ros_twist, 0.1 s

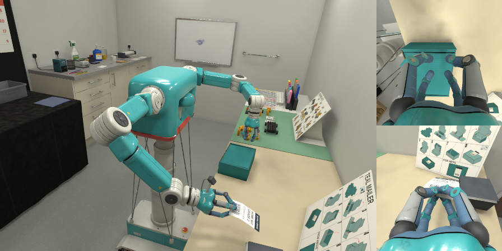R 457 -502 930, 93 27 -25, 2 -71 -70, 1, tips 0 -7 122, 7 0 123, 0 7 123, -7 0 123. L 475 96 917, -1 1 -100, 78 63 0, 36, tips 0 25 123, 25 0 123, 0 -25 123, -25 0 123. Base. Camera 467 -1151 1511, -25 88 -41, 95 30 5

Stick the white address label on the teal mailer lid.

right_twist: {linear: {x: -0.008, y: 0.315, z: -0.004}, angular: {x: -0.01, y: 0.04, z: -0.10}}
right_gripper: {position: 0.000}
right_thumb: {thumb_x: 0.000, thumb_y: 0.000, thumb_z: 0.000}
right_index: {index_x: 0.000, index_y: 0.000, index_z: 0.000}
right_middle: {middle_x: 0.000, middle_y: 0.000, middle_z: 0.000}
right_ring: {ring_x: 0.000, ring_y: 0.000, ring_z: 0.000}
left_twist: {linear: {x: 0.000, y: 0.000, z: 0.000}, angular: {x: 0.00, y: 0.00, z: 0.00}}
left_gripper: {position: 0.037}
left_thumb: {thumb_x: 0.000, thumb_y: 0.000, thumb_z: 0.000}
left_index: {index_x: 0.000, index_y: 0.000, index_z: 0.000}
left_middle: {middle_x: 0.000, middle_y: 0.000, middle_z: 0.000}
left_ring: {ring_x: 0.000, ring_y: 0.000, ring_z: 0.000}
cmd_vel: {linear: {x: 0.000, y: 0.000}, angular: {z: 0.00}}
